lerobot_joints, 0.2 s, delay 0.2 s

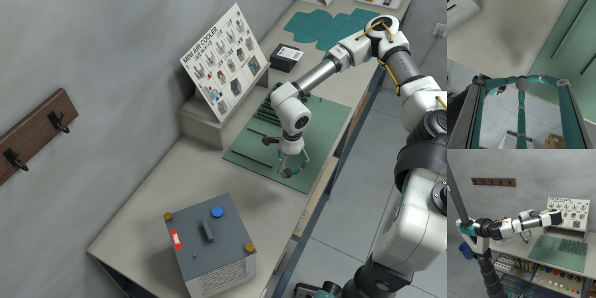R joints 99 61 -116 119 -96 71 -27, 382 -224 140, 1 1 -100, -8 -100 -1, 26, tips 0 -17 199, 17 11 199, -18 11 199. Torso joints 492. Base. Camera 146 506 1217, 36 -52 -78, -87 -49 -7
{"j1.pos": 98.6, "j2.pos": 60.9, "j3.pos": -116.4, "j4.pos": 119.4, "j5.pos": -96.3, "j6.pos": 71.2, "j7.pos": -27.0, "grip.pos": 15, "thumb_x.pos": 0.0, "thumb_y.pos": -17.0, "thumb_z.pos": 199.2, "index_x.pos": 17.4, "index_y.pos": 10.7, "index_z.pos": 199.1, "middle_x.pos": -18.2, "middle_y.pos": 10.8, "middle_z.pos": 198.8, "t1.pos": 492.4, "forward.pos": 0.0, "left.pos": 0.0, "turn_left.pos": 0.0}

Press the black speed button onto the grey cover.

{"j1.pos": 102.2, "j2.pos": 45.0, "j3.pos": -111.4, "j4.pos": 115.1, "j5.pos": -87.8, "j6.pos": 75.2, "j7.pos": 2.0, "grip.pos": 6, "thumb_x.pos": 0.0, "thumb_y.pos": -3.7, "thumb_z.pos": 195.3, "index_x.pos": 0.4, "index_y.pos": -0.8, "index_z.pos": 193.1, "middle_x.pos": -1.3, "middle_y.pos": 0.9, "middle_z.pos": 192.8, "t1.pos": 492.0, "forward.pos": -0.1, "left.pos": 0.0, "turn_left.pos": 0.0}
